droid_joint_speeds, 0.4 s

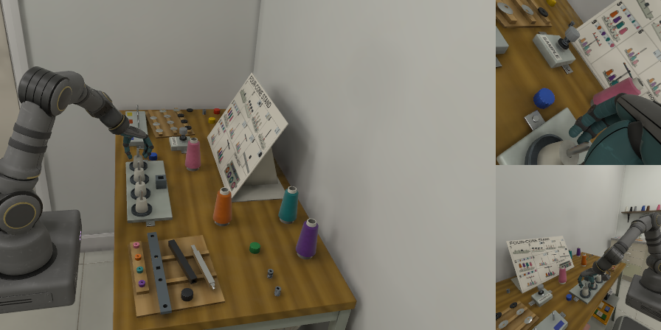R joints -27 20 39 109 -62 47 91, 341 367 58, 1 -1 -100, 98 22 1, 33, tips 12 16 105, 18 62 105, 4 63 105. Torso joints 383. Base. Camera 314 -892 780, 26 82 -51, 97 -24 10

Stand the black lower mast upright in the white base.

[0.56, -0.76, 0.03, 0.38, 1.00, -0.53, -0.89, 0.70, 0.000, 0.002, -0.002, -0.001, -0.006, 0.001, -0.001, -0.010, -0.003, 0.000, 0.000, 0.000, 0.000]
